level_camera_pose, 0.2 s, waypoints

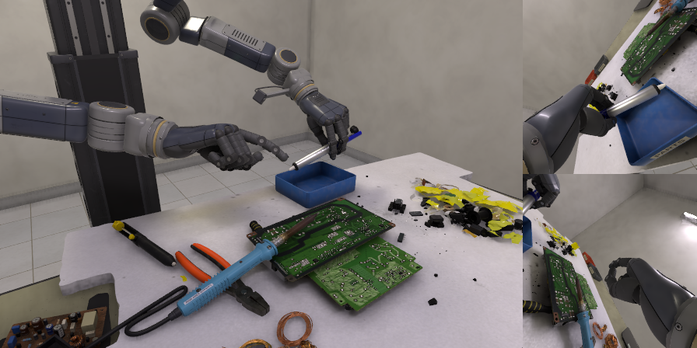R -23 232 508, 61 72 -32, 78 -63 7, 0, tips 33 78 95, 29 110 121, 5 40 64, -10 38 59, -22 37 55. L 156 282 771, 32 95 -6, -47 21 86, 0, tips 15 -41 123, 24 -53 125, 5 -50 122, -10 -43 56, -22 -42 51. Camera 372, -1 40 92, 100 3 0
R494558377561572468578437507000t500500500i500500500m500500500r500500500l500500500 L539571443532595494453521586000t500500500i500500500m500500500r500500500l500500500

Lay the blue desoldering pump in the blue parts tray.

Rt499499500r500500501l501500500 L539584446531595495453520586001t502489496i497511495m500506497l501501500
